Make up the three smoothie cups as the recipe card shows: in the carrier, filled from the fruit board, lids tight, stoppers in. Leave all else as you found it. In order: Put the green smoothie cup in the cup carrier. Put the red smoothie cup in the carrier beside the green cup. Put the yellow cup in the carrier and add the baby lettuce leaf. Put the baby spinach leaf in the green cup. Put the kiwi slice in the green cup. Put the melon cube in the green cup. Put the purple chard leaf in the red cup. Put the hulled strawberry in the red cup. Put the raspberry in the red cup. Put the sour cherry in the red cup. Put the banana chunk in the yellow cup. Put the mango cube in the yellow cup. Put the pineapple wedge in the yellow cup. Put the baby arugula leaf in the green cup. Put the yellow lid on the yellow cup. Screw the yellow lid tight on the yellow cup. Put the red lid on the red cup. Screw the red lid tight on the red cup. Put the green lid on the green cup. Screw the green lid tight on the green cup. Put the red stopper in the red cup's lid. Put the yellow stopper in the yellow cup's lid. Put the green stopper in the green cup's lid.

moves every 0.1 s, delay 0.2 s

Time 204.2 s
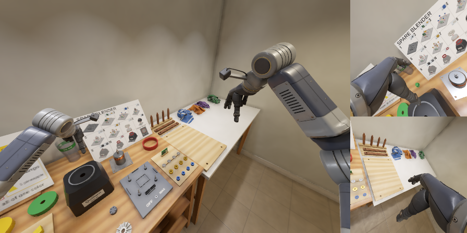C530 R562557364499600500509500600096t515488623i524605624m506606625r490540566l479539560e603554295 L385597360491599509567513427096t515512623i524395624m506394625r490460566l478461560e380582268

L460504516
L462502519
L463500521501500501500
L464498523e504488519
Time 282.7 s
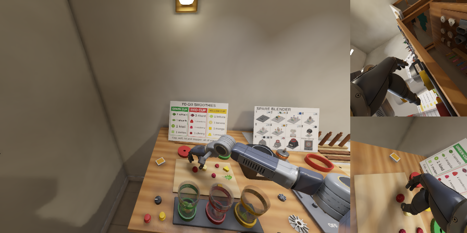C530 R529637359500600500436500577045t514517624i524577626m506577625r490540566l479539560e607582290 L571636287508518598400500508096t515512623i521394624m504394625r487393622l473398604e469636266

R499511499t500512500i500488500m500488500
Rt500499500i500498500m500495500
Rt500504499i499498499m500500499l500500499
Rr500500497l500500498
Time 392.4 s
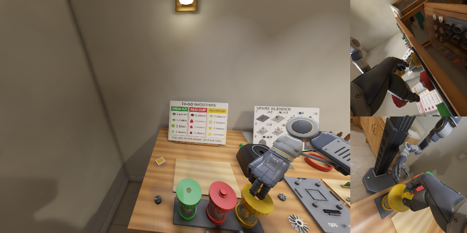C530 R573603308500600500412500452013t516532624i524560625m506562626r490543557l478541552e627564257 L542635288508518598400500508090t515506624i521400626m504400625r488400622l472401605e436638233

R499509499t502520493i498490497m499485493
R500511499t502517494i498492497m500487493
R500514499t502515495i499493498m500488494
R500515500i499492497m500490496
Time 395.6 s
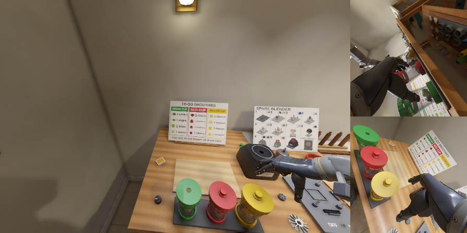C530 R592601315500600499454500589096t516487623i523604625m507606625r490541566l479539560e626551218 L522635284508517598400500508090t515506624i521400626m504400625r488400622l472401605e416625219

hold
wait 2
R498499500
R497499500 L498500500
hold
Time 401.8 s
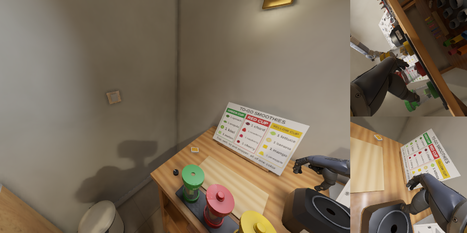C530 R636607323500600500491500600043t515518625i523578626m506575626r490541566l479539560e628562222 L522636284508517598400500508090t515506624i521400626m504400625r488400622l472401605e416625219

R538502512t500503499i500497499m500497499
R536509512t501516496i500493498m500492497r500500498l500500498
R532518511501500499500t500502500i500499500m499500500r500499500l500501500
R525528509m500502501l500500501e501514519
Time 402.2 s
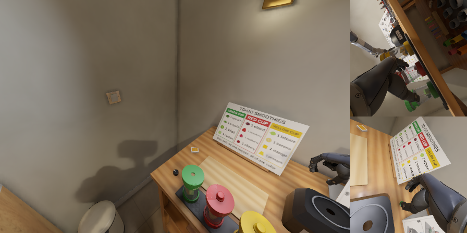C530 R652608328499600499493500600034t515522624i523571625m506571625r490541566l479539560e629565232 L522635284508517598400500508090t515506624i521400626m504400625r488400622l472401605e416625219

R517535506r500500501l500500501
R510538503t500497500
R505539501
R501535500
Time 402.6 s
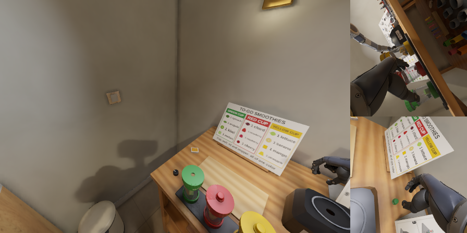C530 R662623331499600500493500600033t515523625i523571626m506571625r490540566l479539560e629573239 L522636284508518598400500508090t515506624i521400626m504400625r488400622l472401605e416625219

R500528499500500499500
R499515499e499506502
R499504499
hold
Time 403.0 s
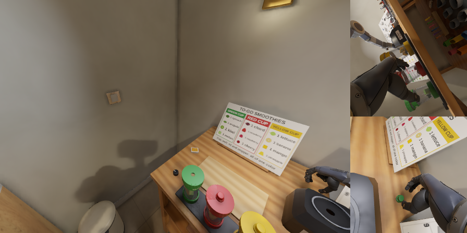C530 R663637332500600500493500600033t515523624i523571626m506571625r490540566l479539560e628580240 L522636284508518598400500508090t515506624i521400626m504400625r488400622l472401605e416625219

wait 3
R499498499
hold
R499498499
hold
hold
R500510499
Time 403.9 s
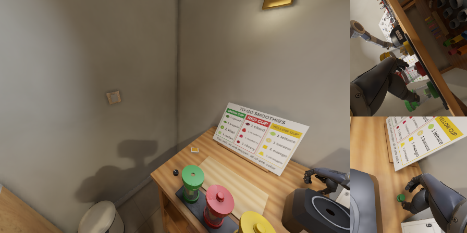C530 R663637332500600500493500600033t515523624i523571626m506571625r490540566l479539560e628580240 L522636284508517598400500508090t515506624i521400626m504400625r488400622l472401605e416625219

R500521499
R500521500
R500514500
R499506499
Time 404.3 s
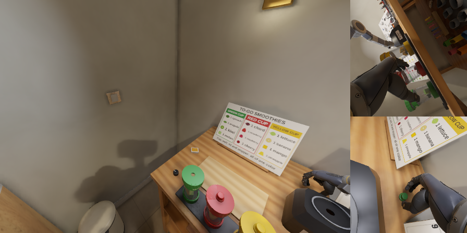C530 R664645332500600500493500600033t515523624i523571626m506571625r490540566l479539560e627584242 L522636284508518598400500508090t515506624i521400626m504400625r488400622l472401605e416625219

R498501498
hold
Rt500504500i500495500m500496500
Rt500511500i500494500m500489500
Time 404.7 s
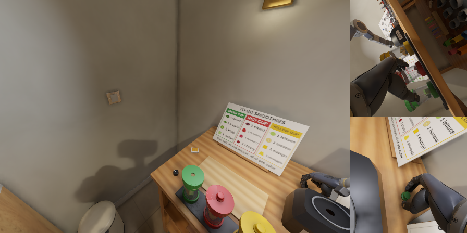C530 R664647332500600500493500600033t515523624i523571626m506571625r490540566l479539560e627585242 L522636284508517598400500508090t515506624i521400626m504400625r488400622l472401605e416625219

Ri500494500
Rt500504500i500494500m500494500
Ri500495500
Rt501503499i500498499m500497498r500500499
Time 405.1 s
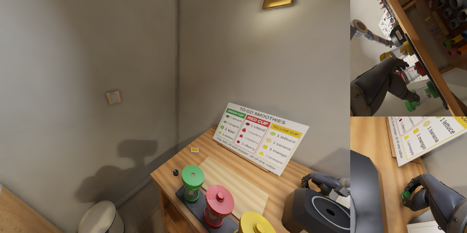C530 R664647332500600500493500600018t515530624i523563626m506562626r490540566l479539560e627585242 L522636284508518598400500508090t515506624i521400626m504400625r488400622l472401605e416625219

Rt501508498i500498499m500496498r500500497l500500497
Rt501506499i500500499m500498499l501500497
R499497500t500505498i500498499r500500497
R499486500t500505498m500497499r500500497l501501498
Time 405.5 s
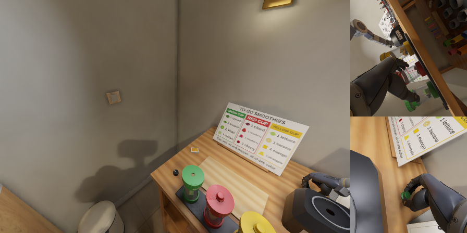C530 R664647332500600500493500600016t515531624i524563625m507561625r490540564l479539557e627585242 L522636284508517598400500508090t515506624i521400626m504400625r488400622l472401605e416625219

R499473499500499500500t500506498i499496499m500496499l500500498e504484497
R496460498500498500500t500506499r500500497l500500498e505476494
R492452499500497500500r500500497l500500498
R485451499500496500500
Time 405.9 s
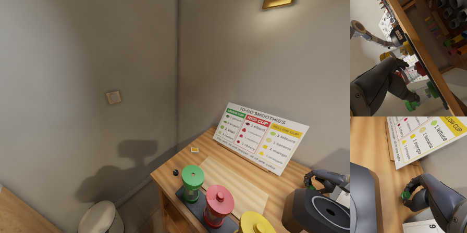C530 R663636332500600500491500600015t515531624i523562625m507561625r491540561l479539555e628579240 L522635284508517598400500508090t515506624i521400626m504400625r488400622l472401605e415625219

R478453498500497500500
R470458498500497500500r499501499l500501499e501478486
R462465498500496500500e501479488
R455474498500496501500e499482487
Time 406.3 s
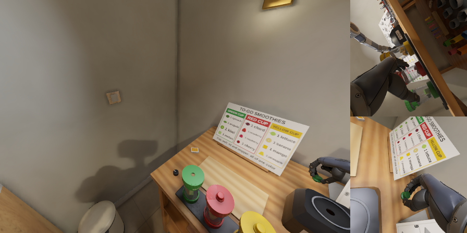C530 R654616331501600500486500599015t515531624i523562625m507561625r490540559l479540553e630569235 L522636284508518598400500508090t515506624i521400626m504400625r488400622l472401605e416625219

R452480498500497501500t501508498r500501499l500501499
R450487498500497500500m499496498
R448492498500497500500t501509497i500496499m499495498r500501498l500501498e499492493
R447494498500497501500e499490496
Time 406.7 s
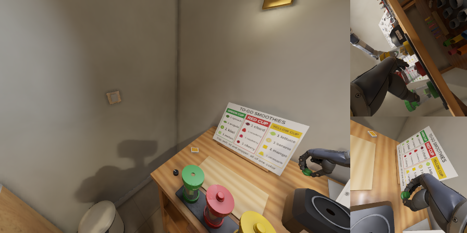C530 R631606331501600500480500598015t515532624i523563625m506561625r490542558l478541552e629563230 L522636284508517598400500508090t515506624i521400626m504400625r488400622l472401605e416625219

R447495498500497501500r500501499e499490498
R448496498500497500500e499489501
R448495498500497500500e499486505
R447495498500497501500t500507499m500497499e499486509
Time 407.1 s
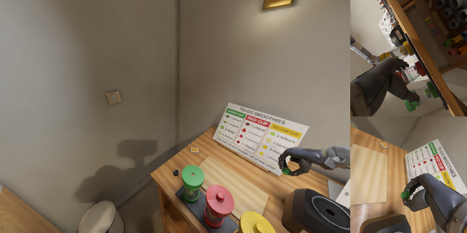C530 R611604330501600500477500597014t515532624i524563625m506560625r490542556l478542551e629557229 L522636284508517598400500508090t515506624i521400626m504400625r488400622l472401605e416625219

R447495498500497501500t500505499i499497499e499486513
R448495498500497500500l501500501e499486516
R448495498500497500500r500500501
R447495498500497500500e500497526
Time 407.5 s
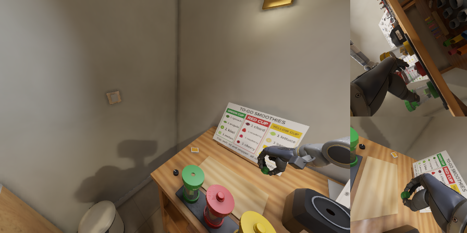C530 R585602330501600500472500596015t515532624i524563625m506560625r490542556l478542551e628551234 L522636284508517598400500508090t515506624i521400626m504400625r488400622l472401605e416625219

R447495498500497500500e500501531
R448495498500497501500e498505536
R448495499500497501500e496510542
R448495499500497500500e492511548
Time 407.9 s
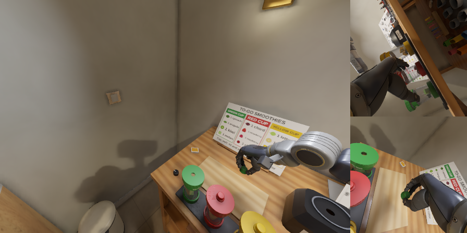C530 R565600329500600500468500595015t515532624i524563625m506560625r490542557l479542552e628550248 L522636284508517598400500508090t515506624i521400626m504400625r488400622l472401605e416625219

R447495498501497500500e487511551
R447495498501498500500e482507552
R448495498500498500500e476506553
R448495498500497500500e470502551
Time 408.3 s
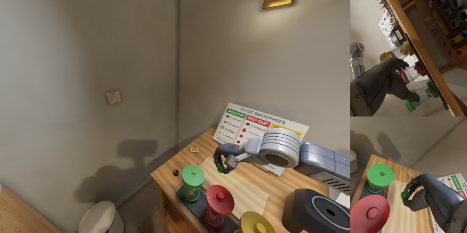C530 R542599329500600500464500593015t515532624i524563625m506560625r490542557l479542552e622554270 L522636284508518598400500508090t515506624i521400626m504400625r488400622l472401605e416625219

R451498497500497500500e469494543
R465508497500497500500e477496528
R481515498
R493512498t499506498m500498499l500499500
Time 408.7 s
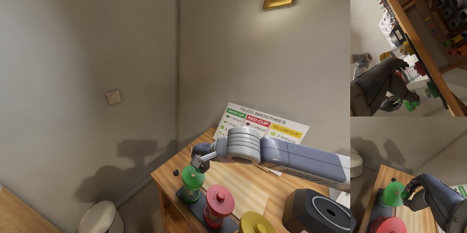C530 R522599328501600500460500592015t515532624i524563625m506560625r490542557l479542552e610553288 L522636283508518598400500508090t515506624i521400626m504400625r488400622l472401605e417625218

hold
hold
hold
hold
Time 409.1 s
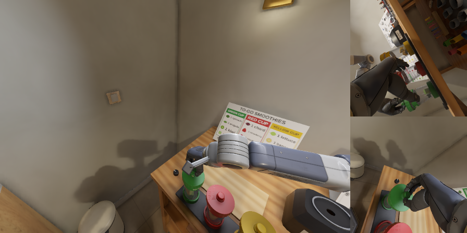C530 R520602328500600500459500591015t514532624i524563625m506561625r490542557l478541552e609555290 L522636283508517598400500508090t515506624i521400626m504400625r488400622l472401605e416625218

hold
R500500500
R501500500
hold
hold
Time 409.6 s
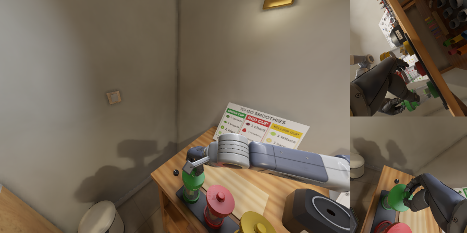C530 R521602328500600500459500591015t514532624i524563625m506561625r490542557l478541552e609555290 L522636283508517598400500508090t515506624i521400626m504400625r488400622l472401605e416625218

hold
R498502500t501512497i499494499m500494498r500500501l500500501
R498505501t502520493i498490497m500490496
R499507500t503523492i498488496m500489495r500500499l500501500
R500507499m500488495
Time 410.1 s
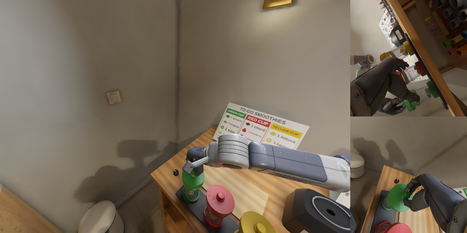C530 R520603329500600500459500591013t514533624i524562625m506560625r490542558l478541553e609556290 L522636283508517598400500508090t515506624i521400626m504400625r488400622l472401605e416625218

R500507499i498488496r499501498l500501499
R500509498t503524491i498487496
R500513498t504526489i498486495m499487494
R500516498t504528488i498485495m499485493l501500499
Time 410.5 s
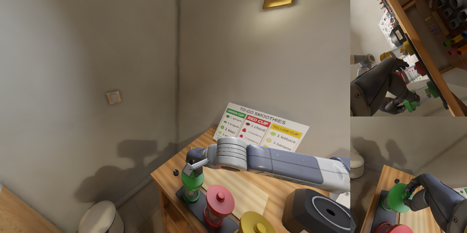C530 R520606329500600501460499591013t514533623i524562625m507560625r490543556l478542552e609557291 L522636284508517598400500508090t515506624i521400626m504400625r488400622l472401605e416625219

R499518497t505529488
R499519496t505530487i497484494m499484493
R498519496t506531486m498484493
R498519496
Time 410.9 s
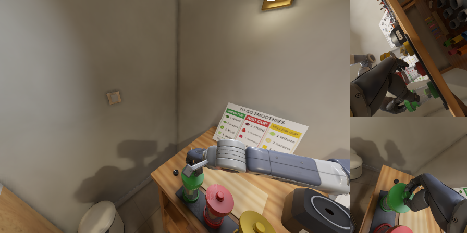C530 R520606331499600503460497592012t513533623i524561625m507560624r489543556l478542551e609559291 L522636284508517598400500508090t515506624i521400626m504400625r488400622l472401605e416625220

hold
hold
R499520497
R500521497
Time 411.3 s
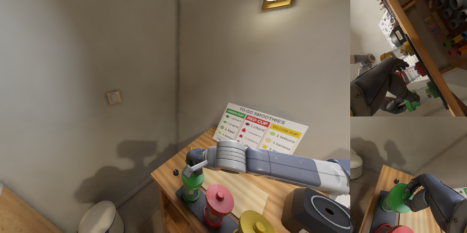C530 R520607330500600503460497591012t513532623i524560625m504559623r489543556l478542551e609559291 L522636284508517598400500508090t515506624i521400626m504400625r488400622l472401605e416625220

hold
hold
R500522497e500507501
R500524497e500507501
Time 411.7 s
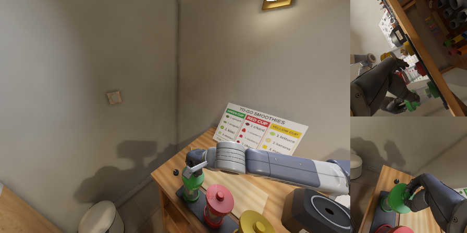C530 R520607331500600504459497591012t513531623i524559624m504558622r489543556l478542551e609559292 L522636284508517598400500508090t515506624i521400626m504400625r488400622l472401605e416625220

hold
hold
hold
R501512497 L499500496
R500502497t505526490i498489496m501490497 L498500488
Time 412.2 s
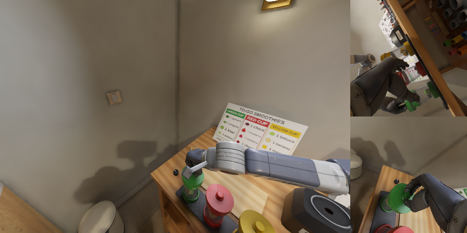C530 R520607331500600504459496591012t513531623i524559624m504558622r489543556l478542551e609558292 L522636284508517598400500508090t515506624i521400626m504400625r488400622l472401605e416625220

R500500498t501509498i499496499m500496499 L497500484
R500498497t499499500i500500499m500500499 L498499482
R500490497t499498500i500502500m499503500 L499499481
R501479498t500497500i500503500m500504500e501486497 L499500483
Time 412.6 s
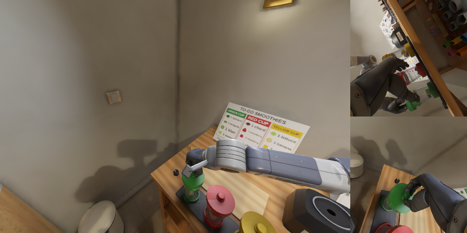C530 R520606329500600501459500591013t513531624i524560625m505558622r489543556l478542551e609557290 L521635277508518598400500508090t515506624i521400626m504400625r488400622l472401605e414624219

R510472502t500496499i500503500m500505500 L499500490
R520471505t501493500i500508500m501508501r500498503l500498504 L499500496
R529476506t502494500m501508502r500499503l500499503
R534482507i500506501m501506503r500498506l501498506
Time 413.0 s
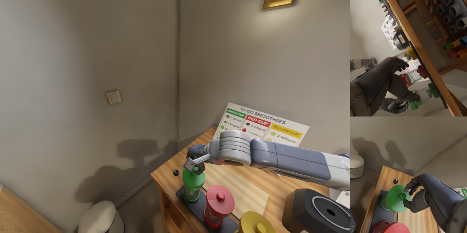C530 R524597330500600500459500591021t513527623i524564625m504562622r489543556l478542551e612553286 L521635272508517598400500508090t515506624i521400626m504400625r488400622l472401605e414624219

R529488506t501499501m501504502l500500503
R521492505l500500503e510502485
R511495502r500500502l500500502e505499491
R502498500r500500502e502499497
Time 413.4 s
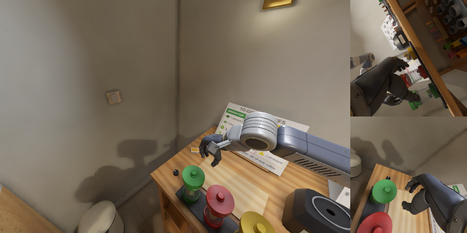C530 R536590333500600500459500591034t514522624i524571626m506570625r490541562l478540556e618555277 L521635272508517598400500508090t515506624i521400626m504400625r488400622l472401605e413624219

hold
Rr500500502l501500501
hold
hold
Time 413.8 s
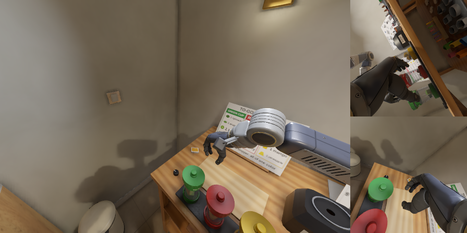C530 R538589333500600500459500591034t514522625i524571626m506571625r490541564l478540558e619554277 L521635272508518598400500508090t515506624i521400626m504400625r488400622l472401605e413624219

Rl500499501
L500501499
R499500499
hold
Rl501500500
hold
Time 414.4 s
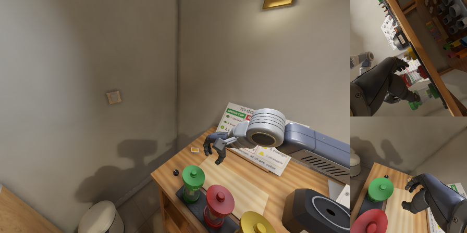C530 R538589333500600500459500591034t514522625i524571626m506571625r490541565l478539560e619554277 L521636272508518598400500508090t515506624i521400626m504400625r488400622l472401605e413624219

hold
hold
hold
hold
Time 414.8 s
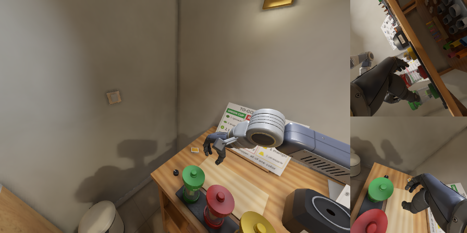C530 R538589333500600500459500591034t514522625i524571626m506571625r490541566l479539560e619554277 L521636272508517598400500508090t515506624i521400626m504400625r488400622l472401605e413624219

hold
hold
hold
hold
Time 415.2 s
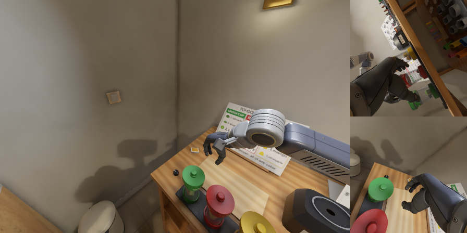C530 R538589333500600500459500591034t514522625i524571626m506571625r490541566l479539560e619554277 L521636272508517598400500508090t515506624i521400626m504400625r488400622l472401605e413624219

done
